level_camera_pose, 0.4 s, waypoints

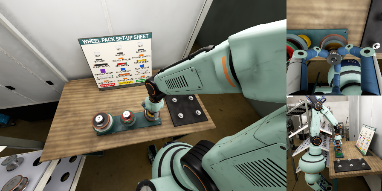R 53 523 222, 0 100 1, 93 1 -36, 33, tips 0 -24 132, 24 3 132, -15 19 131. Base. Head -10 58. Camera 1517, 0 85 53, 100 0 0
R513631306500600501593501464033t500500500i500500500m500500500 B500500500 E500500

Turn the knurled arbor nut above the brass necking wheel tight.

R513630305500600501593501463039t500496500i503502500m496502500 E499500
